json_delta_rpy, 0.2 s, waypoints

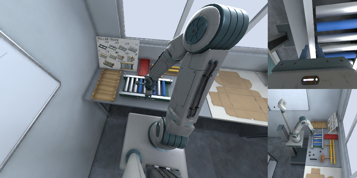R 354 99 69, 0 0 -100, 100 0 0, 27. Base. Camera -8 160 732, 52 7 -85, 14 -99 0

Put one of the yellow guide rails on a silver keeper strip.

{"arm": {"position": {"x": 0.0, "y": 0.0, "z": 30.0}, "rotation": {"roll": -0.3, "pitch": -0.4, "yaw": -0.8}}}
